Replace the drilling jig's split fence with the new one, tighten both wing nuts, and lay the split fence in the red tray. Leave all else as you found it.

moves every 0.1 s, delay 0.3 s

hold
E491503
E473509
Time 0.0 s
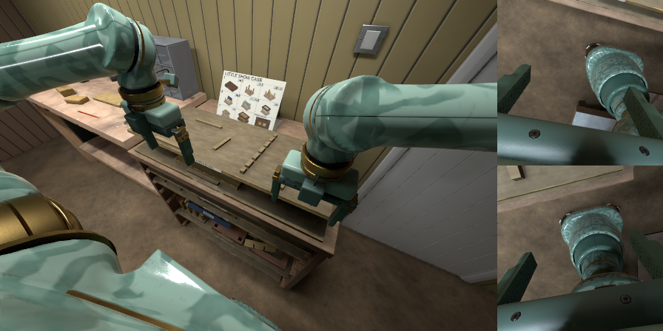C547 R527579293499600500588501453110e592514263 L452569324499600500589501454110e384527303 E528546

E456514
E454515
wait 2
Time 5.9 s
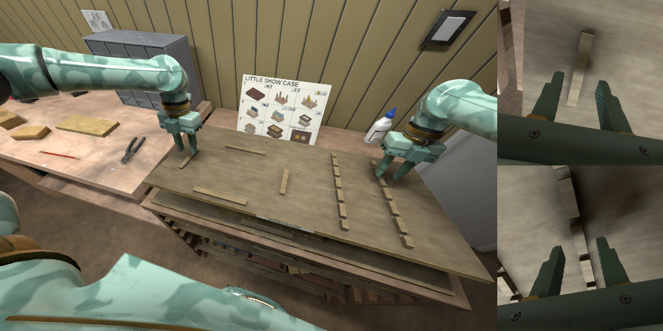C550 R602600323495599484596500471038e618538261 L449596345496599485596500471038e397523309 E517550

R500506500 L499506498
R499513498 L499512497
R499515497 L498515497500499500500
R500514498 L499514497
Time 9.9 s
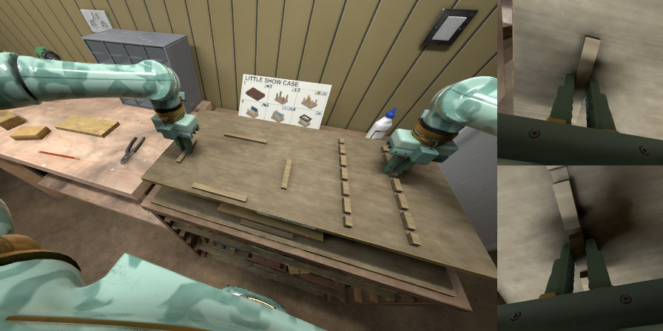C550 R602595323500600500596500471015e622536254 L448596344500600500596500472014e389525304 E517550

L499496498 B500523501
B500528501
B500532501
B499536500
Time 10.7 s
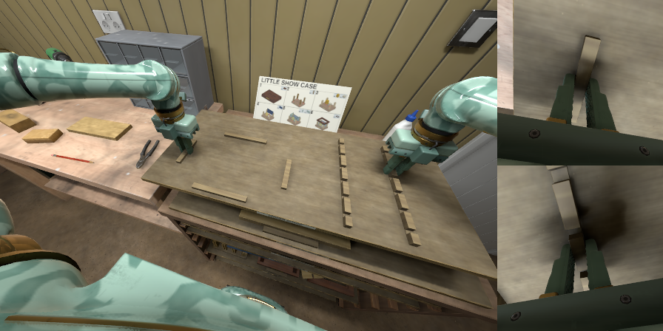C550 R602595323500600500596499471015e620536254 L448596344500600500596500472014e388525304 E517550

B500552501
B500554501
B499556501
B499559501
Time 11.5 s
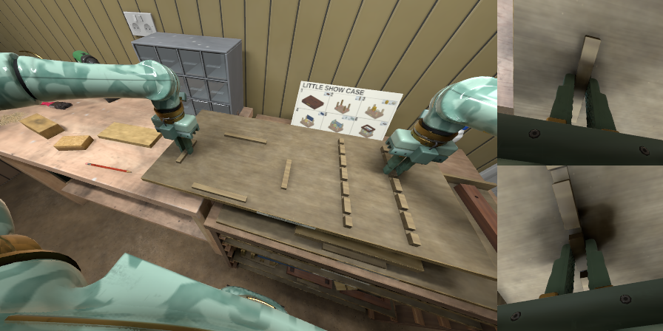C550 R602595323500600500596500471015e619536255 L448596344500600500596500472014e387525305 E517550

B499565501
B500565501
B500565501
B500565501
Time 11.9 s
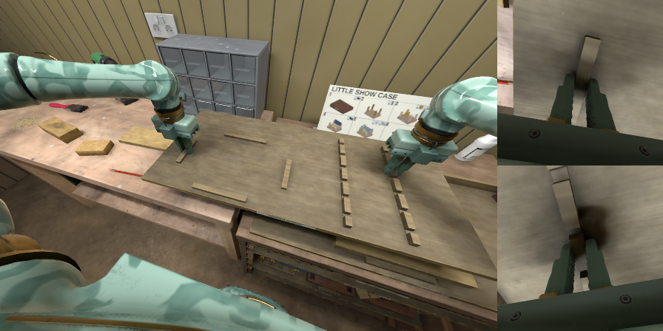C550 R602595323500600500596499471015e619536254 L448596344500600500596500472014e387525304 E517550

B499565501
B499564501
B499562501
B500561501
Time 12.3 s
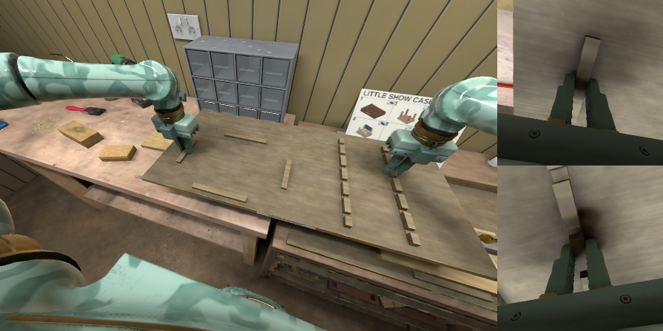C550 R602595323500600500596500471015e619536254 L448596344500600500596500472014e386525304 E517550

B500559501
B500556501
B500554501
B500553501
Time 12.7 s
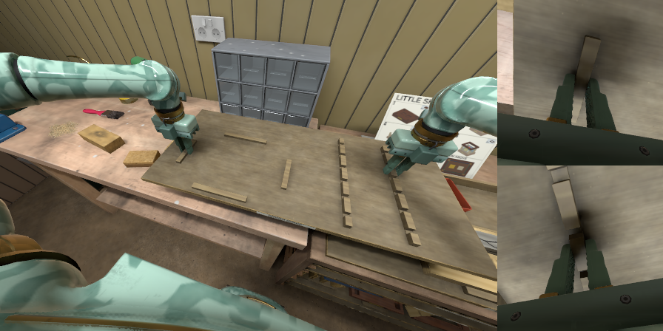C550 R602595323500600500596499471015e623536253 L449596344500600500596500472014e390525303 E517550

B500549501
B499546501
B499543501
B500539500
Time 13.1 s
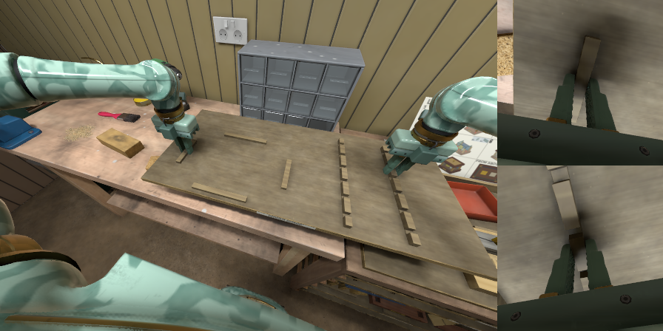C550 R602595323500600500596499471015e620536254 L449596344500600500596500472014e388525304 E517550

B500536500
B500532501
B500528501
B500524500
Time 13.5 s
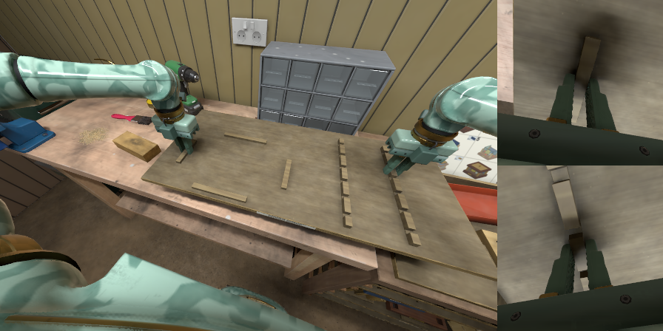C550 R602595323500600500596499471015e623536253 L449596344500600500596500472014e390525303 E517550

B500520500
B500515500
B500510500
B500506500
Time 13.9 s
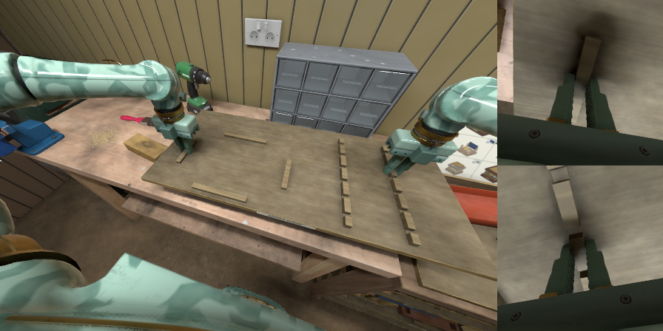C550 R602595323500600500596499471015e622536254 L449596344500600500596500472014e389525304 E517550

hold
hold
R495499499500500500500 L495500499
R491505501 L491506501
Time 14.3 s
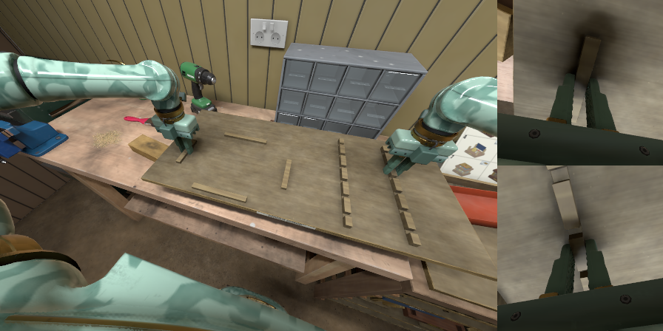C550 R602595323500600500596499471015e623536253 L448596344500600500596500472014e390525303 E517550

R489509501 L489511502
R492508501 L492510501
R496503499 L496504499
R499497498
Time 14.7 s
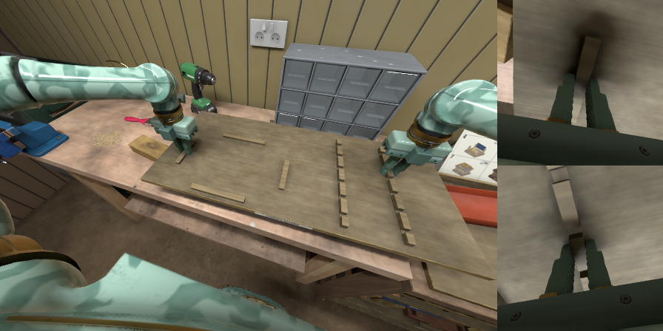C550 R600598324500600499596499471015e621538255 L446600345500600500596500472014e389528303 E517550

hold
L499495498
hold
hold
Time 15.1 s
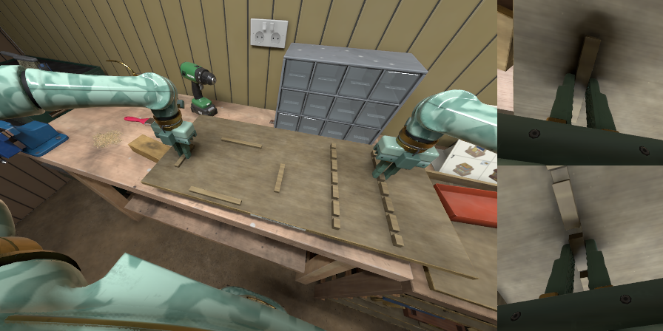C550 R598601324500600499596499471015e621539256 L445603345500600500596500472014e389529303 E517550

R499493498 L499494497
R499492497 L498494496501500500500
hold
hold
hold
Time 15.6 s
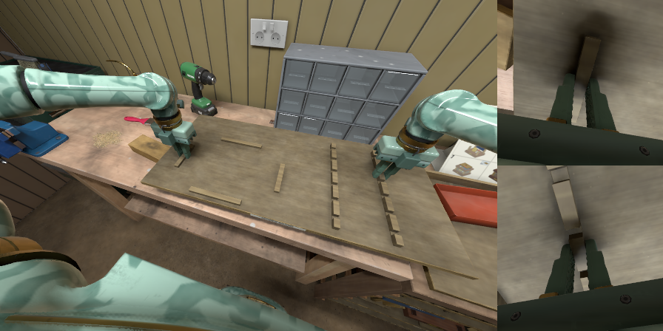C550 R598601324501600499596499471015e621539256 L444603345500600500596500472014e388529302 E517550

hold
R499496498 L499497498
R499498498 L499499498
R499499498 L499500498
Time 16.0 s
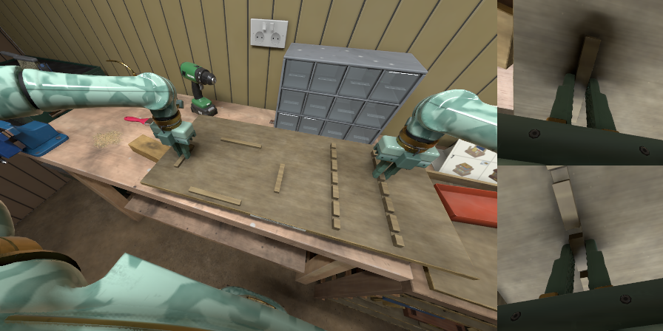C550 R598601324500600499596499471015e621539256 L444603345500600500596500472014e388529302 E517550

R500499498 L500501499
R500500498 L500501498
R499500498 L499501498
R499499498 L499500498
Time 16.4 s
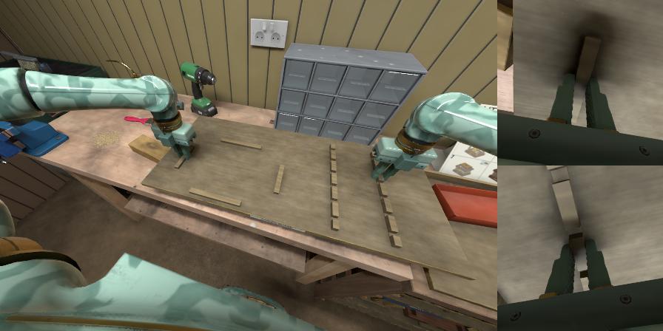C550 R598603324501600499596499471015e621540256 L445605345500600500596500472014e388529303 E517550

R499499498 L499500498
R500499498 L500501498
R500500498 L500501498
R499500498 L499501498
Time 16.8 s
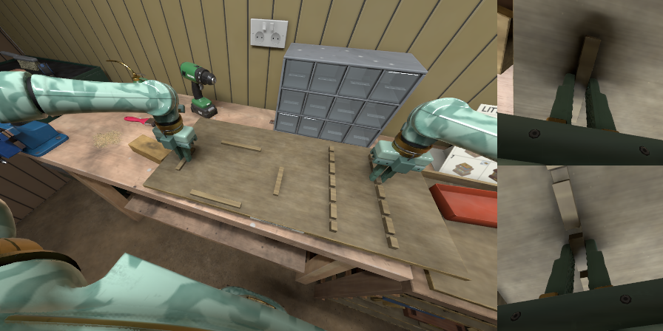C550 R598606324500600500596500471015e621541256 L444607345500600500596500472014e389530303 E517550

R499499498 L499501498
R499499498 L499501498
R499493498 L499495498
hold
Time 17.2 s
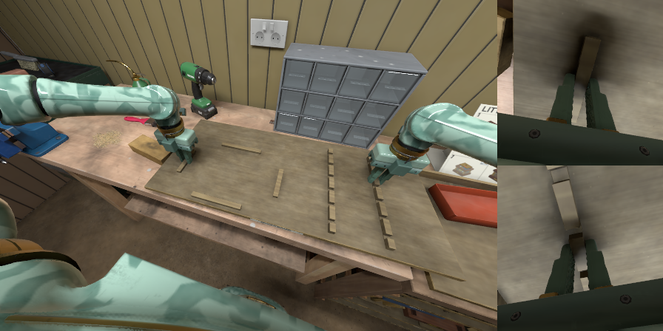C550 R598608324500600500596500471015e621543256 L444609345500600500596500472014e389531304 E517550

hold
hold
hold
hold
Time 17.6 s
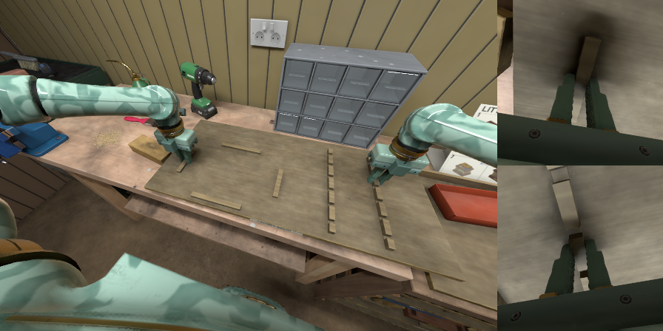C550 R598608324500600499596500471015e621542256 L444609345500600500596500472014e389531303 E517550

R500494499
R500496499
R500499498
R500500498
R500500498
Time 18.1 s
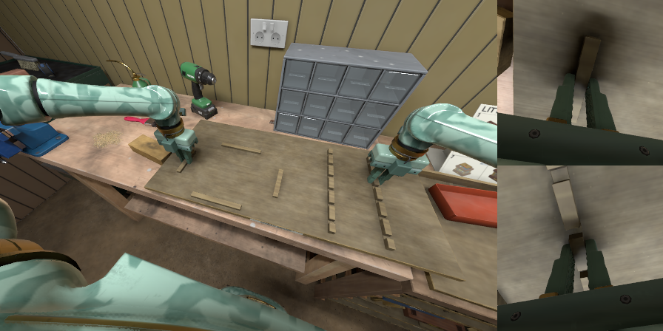C550 R598608324500600499596500471015e621543256 L444609345500600500596500472014e389531303 E517550

R500500498
R500501498
R500501498
R500501498
